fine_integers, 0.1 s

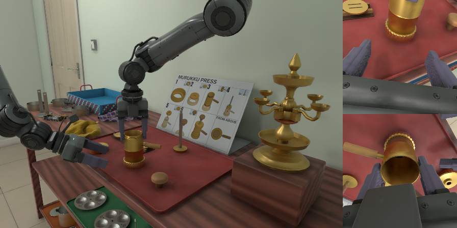R 202 -99 113, 0 0 -100, -68 74 0, 63. L 130 -28 47, 64 -64 -42, -71 -71 0, 94. Base. Camera -364 -581 401, 83 49 -28, 51 -86 1
20219,-9882,11263,-11394,29274,70,6272,13009,-2848,4658,21740,-8960,13806,9400,0,0,0

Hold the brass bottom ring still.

20222,-9882,10680,-4116,31199,-19,4791,12991,-2764,4681,21747,-8967,13807,9400,-2,6,0
